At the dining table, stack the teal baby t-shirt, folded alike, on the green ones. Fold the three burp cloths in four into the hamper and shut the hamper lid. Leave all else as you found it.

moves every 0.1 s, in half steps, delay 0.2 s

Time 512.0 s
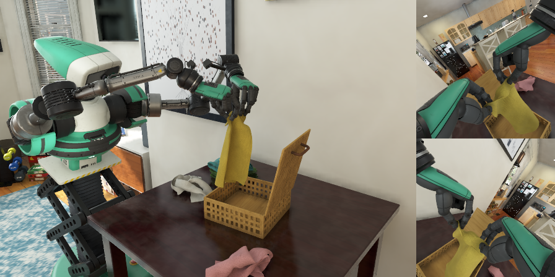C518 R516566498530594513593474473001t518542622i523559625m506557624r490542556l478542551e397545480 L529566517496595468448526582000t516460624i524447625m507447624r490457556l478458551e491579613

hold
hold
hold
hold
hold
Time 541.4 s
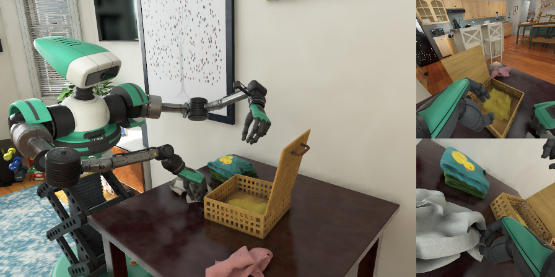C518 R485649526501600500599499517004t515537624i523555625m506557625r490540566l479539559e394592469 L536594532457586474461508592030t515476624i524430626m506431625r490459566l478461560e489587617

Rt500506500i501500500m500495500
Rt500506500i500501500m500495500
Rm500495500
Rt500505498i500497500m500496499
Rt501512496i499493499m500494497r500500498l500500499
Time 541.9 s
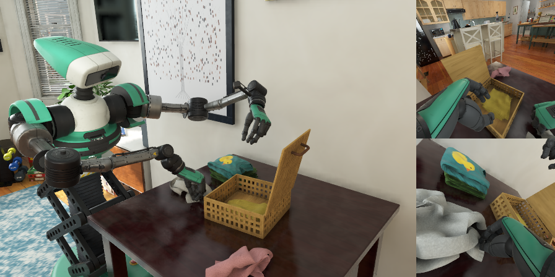C518 R485649526501600500599499517000t515543626i524553625m506551626r490540566l479539559e394592469 L536594532457586474461508592030t515476624i524430626m506431625r490459566l478461560e489587617

Rt501519493i498490497m499491495r500500497l500500497
Rt501521492i497489496m499490495l501500497
Rm499490495r500500497
Rt502520492r500500497l501501498
Rl500500498
R498502500500500500500r500500497l500500498
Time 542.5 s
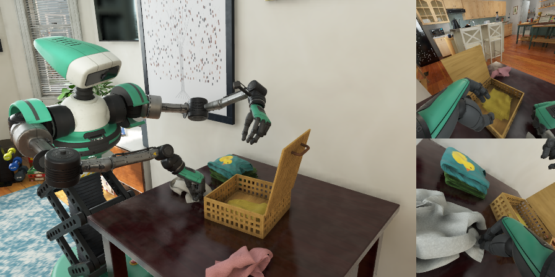C518 R485649526501600500599499517000t515545625i524551626m506549626r490540563l479539557e394592469 L536594532457586474461508592030t515476624i524430626m506431625r490459566l478461560e489587617

R496504499l500500498
R492500499500500502500r500501497l500501498
R490492498l500501498
R492486497
R492484497r499501499l500501499
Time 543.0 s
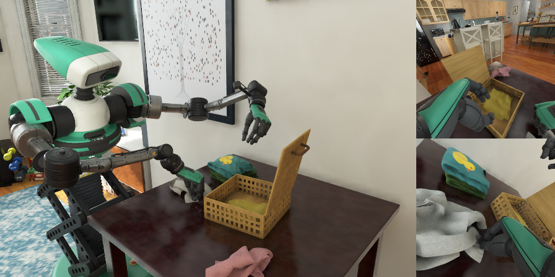C518 R484648526500600500599500517000t516545625i524550626m506549626r491541558l479540553e393592468 L536594532457586474461508592030t515476624i524430626m506431625r490459566l478461560e489587617

R492482499r499501499l500501499
R492482499l500501499
R494486497r500501499
R496490497
R496494499t499498499i500500499m500502499r500500503l501499503
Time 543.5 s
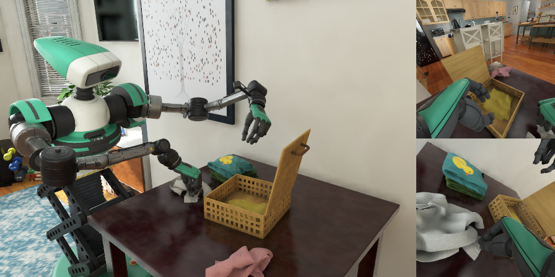C518 R482643525500600500599500517000t516545625i524550626m506549626r490542557l478542551e392590466 L536594532457586474461508592030t515476624i524430626m506431625r490459566l478461560e489587617

Rr500499506l501498505
Rr500498507l501498506
Rt500504498i499497499m500498499l500499504
Rt500505498r500500501l500500501
R500502502500502498500t500503499i499499500m500500499
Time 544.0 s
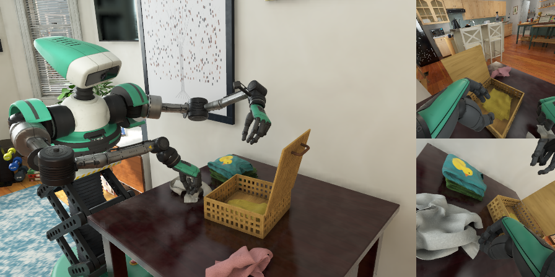C518 R481642525500600500599500517000t515542624i524551625m506551625r490541562l479540556e391589466 L536594532457586474461508592030t515476624i524430626m506431625r490459566l478461560e489587617

R501502506501504496500t500494501i500506501m500508501r500500501l500500501
R503502509501508494500t499485500i500513500m500514500r500500502l500500502
R502502513499514492500t499482500i500516500m500514500
R500504512499516492500i500513499m500512500r500500502
R501504508501514492500i500507500l501500501
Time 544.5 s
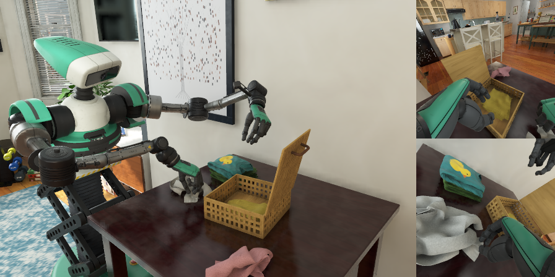C518 R482642526502600501599498513005t515537625i524557626m506557625r490541564l478539558e392590466 L536594532457586474461508592030t515476624i524430626m506431625r490459566l478461560e489587617

R499506504501508494500
R500510500
R500514498
R500518500e502496500
R498518500
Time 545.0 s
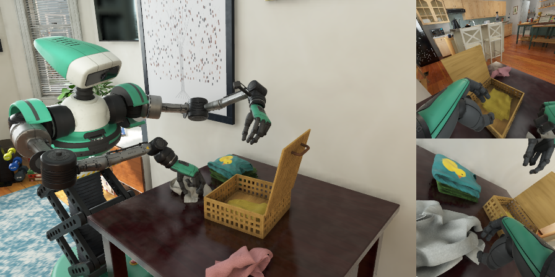C518 R482643528508600500600492504030t515524624i524570626m506569625r490541566l479539560e392592467 L536594532457586474461508592030t515476624i524430626m506431625r490459566l478461560e489587617

R500514500
R500512500
hold
hold
hold
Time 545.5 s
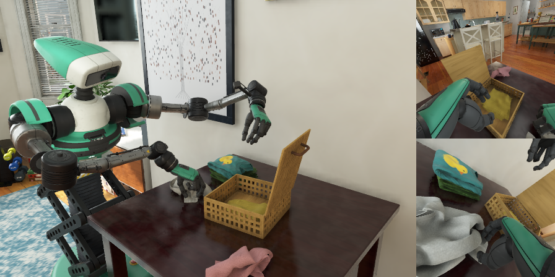C518 R482647528508600500600492504030t515524624i524570626m506569625r490541566l479539560e392593467 L536594532457586474461508592030t515476624i524430626m506431625r490459566l478461560e489587617

R500504500
R500508500
R498512500
R498514500
R500514500
R500514500
R500502500
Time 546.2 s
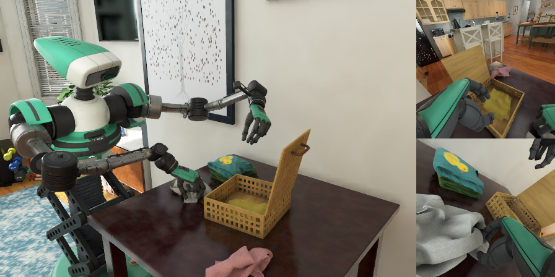C518 R482649527508600500600492504030t515524624i524570626m506569625r490541566l479539560e392594467 L536594532457586474461508592030t515476624i524430626m506431625r490459566l478461560e489587617

Rt501500500
hold
hold
hold
Rt500500501
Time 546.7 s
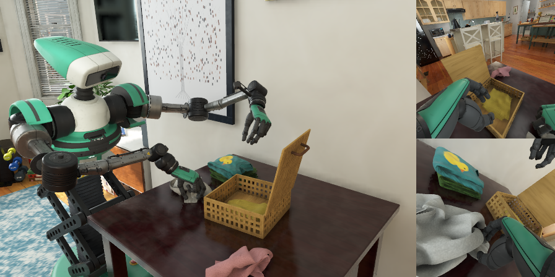C518 R482649527508600500600492504030t515524624i524570626m506569625r490541566l479539560e392594467 L536594532457586474461508592030t515476624i524430626m506431625r490459566l478461560e489587617

hold
R500506502
R500508500
R500510500t501500500
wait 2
Rt501502500i500498500
R498510500t501509498i499495499m500497499r500500499l500500499
R496510499t502515496i499492498m500493498r500500497l500500497
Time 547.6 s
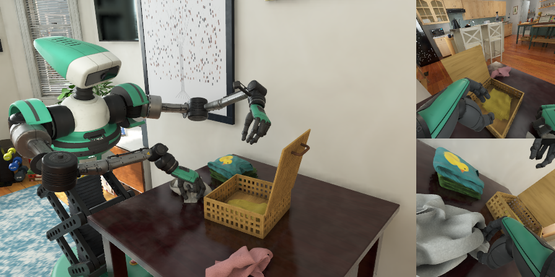C518 R482649528508600500600492504030t514524625i524570626m506569625r490541566l479539560e392594467 L536594532457586474461508592030t515476624i524430626m506431625r490459566l478461560e489587617

R496508499t502517496i499492498m500492498
R496506499t501512497r500500497l501500497
R496506499t500507498i500495499m499496499r500500497
R496506499t500504499i500495499m499497499r500500497l501501498
R496508499t500504499m500497499r500500497l500500498
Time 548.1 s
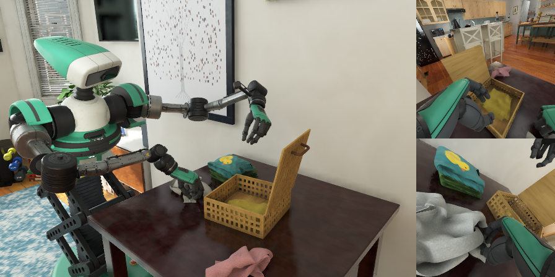C518 R481650528508600501600492504005t516541621i523561624m506561623r490541563l479539557e391595467 L536594532457586474461508592030t515476624i524430626m506431625r490459566l478461560e489587617

R496508499i499495499m500497500r500500497l500500498
R494510501t501505499m500497500l500500498
R494510501i499494499r500501497l500501498
R494510499t501505499m500498500
R494512499t501505498i499493498m500498500l500501499
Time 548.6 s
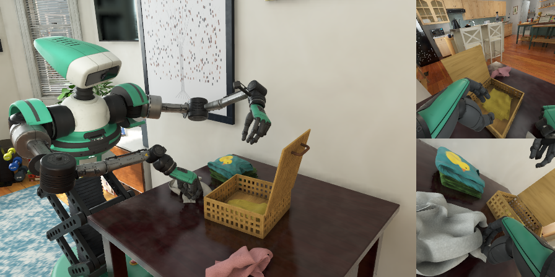C518 R481650528509600500600491504000t516544620i523560624m506557622r490540559l479540553e391595467 L536594532457586474461508592030t515476624i524430626m506431625r490459566l478461560e489587617

R492512499t500505498i499492498m500498500r499501499l500501499
Rt500504499m500498500
Rr499502499
Ri500495499m500499500
Rt501504499i499494499m500498500
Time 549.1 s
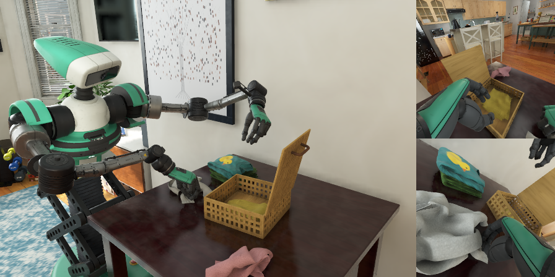C518 R480650527509600501600491504000t516548620i523556624m506554622r490543556l478542551e390595466 L536594532457586474461508592030t515476624i524430626m506431625r490459566l478461560e489587617

hold
Rt500505498i499494498
Ri499493498m500497499
Rt501506498
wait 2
R496500501m500497499 Lt500501500i500499500m500499500
R496486499 Lt500507500i500494500m500493500
R498466498t500507498i499493498 Li500493500
R496450497500502500500i499493497 Lt500506500
R492442497498504500500t501507497i499492497m500497498 Lm500498500
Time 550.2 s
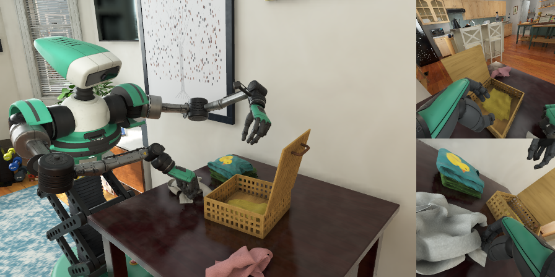C518 R479648527508600501600492504000t516548621i523555625m506552623r490543556l478542551e390594466 L536594532457586474461508592034t515477624i524428626m506429625r490459566l478461560e489587617

R495450495498504500500t499495503i500496500m500499502r501497510l501497509
R498476498t499496503e503476496
Ri500496500m500498501
Rt500503499i499496499m500498499l500500501
Rt500503499r499500498l500501498
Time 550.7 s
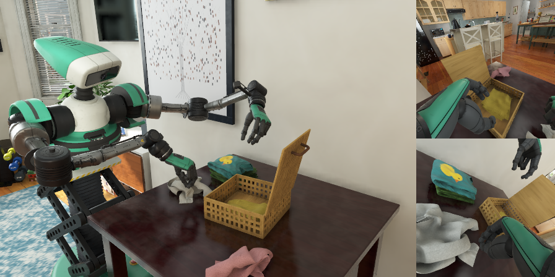C518 R478636526508600499600492501000t516544624i524554626m506552625r491540565l479539559e390588464 L536594532457586474461508592045t515483624i524423626m506423625r490459566l478461560e489587617

Rt499501499i499497499m500500499l500500498
R504500503500496500500t499490501i501507500m501510501r500500499
R507498505500492500500t499475502i501518501m500518501r500500501l500500501
R511494506500488500500t499468501i501528500m500527501r500500502
R515494507500484502500t500475499i500521499m500521499l500500502
R517496509500482502500i498513498m500514499
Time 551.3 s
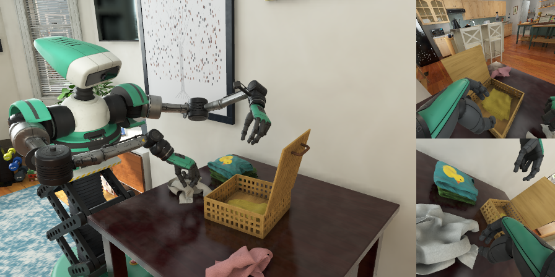C518 R479635527508600500600492505021t515529626i525565627m506565626r490540564l478539558e390588464 L536594532457586474461508592045t515483624i524423626m506423625r490459566l478461560e489587617

R519498509500482502500t500495499
R519498509500480502500
R519498509502480500500i500501500
R518500511502482500500
R518502511500482502500
